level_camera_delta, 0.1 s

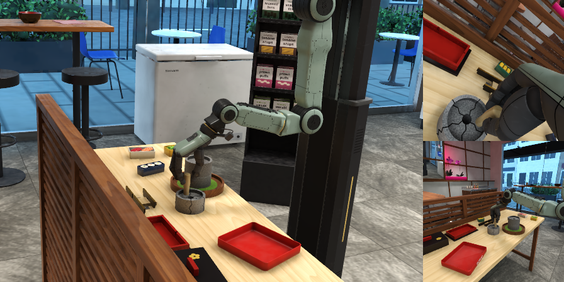R -35 706 1721, 0 100 0, -96 0 -27, 15, tips 19 38 149, 27 72 151, 5 72 150, -16 65 146. Camera 805, 2 31 95, 100 -7 0

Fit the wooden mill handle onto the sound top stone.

R500486500500500500486t501513497i499489497m500497498r500500500
